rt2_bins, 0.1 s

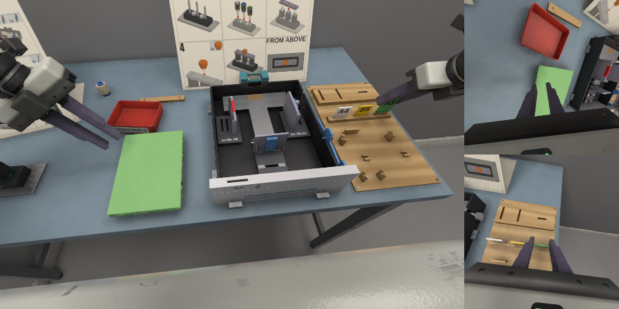R 537 -481 63, 51 1 -86, 1 -100 0, 39. L 454 240 84, 0 -43 -90, 36 -85 40, 24. Base. Head -6 56. Camera 141 -7 446, 56 -5 -83, -10 -100 0

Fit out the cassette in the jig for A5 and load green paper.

0 126 134 143 128 128 128 255 128 128 128 128 128 128 207 128 128 128 128 128
